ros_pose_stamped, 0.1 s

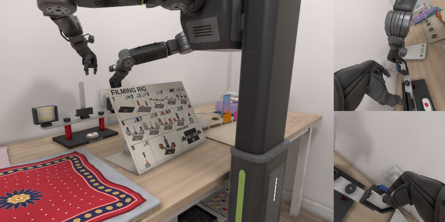R 614 100 193, 2 1 -100, 100 -1 2, 0, tips 12 30 105, 14 43 105, 5 37 55, -8 35 49, -18 34 44. L 563 241 308, 0 0 -100, -57 82 0, 33, tips 12 -8 105, 13 -71 105, 5 -37 62, -8 -34 55, -18 -33 50. Base. Camera -388 673 356, 71 -67 -22, -68 -73 1
right_pose: {position: {x: 0.6144, y: 0.1004, z: 0.1935}, orientation: {x: 0.711, y: 0.703, z: 0.009, w: 0.003}}
right_gripper: {position: 0.0000}
right_thumb: {thumb_x: 0.0124, thumb_y: 0.0303, thumb_z: 0.1048}
right_index: {index_x: 0.0140, index_y: 0.0427, index_z: 0.1054}
right_middle: {middle_x: 0.0054, middle_y: 0.0368, middle_z: 0.0554}
right_ring: {ring_x: -0.0085, ring_y: 0.0354, ring_z: 0.0488}
right_little: {little_x: -0.0182, little_y: 0.0343, little_z: 0.0441}
left_pose: {position: {x: 0.5628, y: 0.2414, z: 0.3079}, orientation: {x: -0.301, y: 0.954, z: 0.000, w: 0.001}}
left_gripper: {position: 0.0334}
left_thumb: {thumb_x: 0.0125, thumb_y: -0.0076, thumb_z: 0.1047}
left_index: {index_x: 0.0125, index_y: -0.0707, index_z: 0.1055}
left_middle: {middle_x: 0.0052, middle_y: -0.0365, middle_z: 0.0620}
left_ring: {ring_x: -0.0079, ring_y: -0.0335, ring_z: 0.0553}
left_little: {little_x: -0.0178, little_y: -0.0329, little_z: 0.0503}
base: {forward: 0.0000, left: 0.0000, turn_left: 0.000}

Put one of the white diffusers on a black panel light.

right_pose: {position: {x: 0.6146, y: 0.1004, z: 0.1927}, orientation: {x: 0.712, y: 0.703, z: 0.010, w: 0.003}}
right_thumb: {thumb_x: 0.0124, thumb_y: 0.0283, thumb_z: 0.1047}
right_index: {index_x: 0.0142, index_y: 0.0429, index_z: 0.1051}
right_middle: {middle_x: 0.0053, middle_y: 0.0369, middle_z: 0.0553}
right_ring: {ring_x: -0.0085, ring_y: 0.0355, ring_z: 0.0488}
right_little: {little_x: -0.0179, little_y: 0.0344, little_z: 0.0440}
left_pose: {position: {x: 0.5628, y: 0.2415, z: 0.3079}, orientation: {x: -0.301, y: 0.954, z: 0.000, w: 0.001}}
left_gripper: {position: 0.0338}
left_thumb: {thumb_x: 0.0126, thumb_y: -0.0073, thumb_z: 0.1047}
left_index: {index_x: 0.0126, index_y: -0.0702, index_z: 0.1055}
left_middle: {middle_x: 0.0052, middle_y: -0.0365, middle_z: 0.0613}
left_little: {little_x: -0.0179, little_y: -0.0331, little_z: 0.0500}
base: {forward: -0.0001, left: -0.0001, turn_left: 0.000}
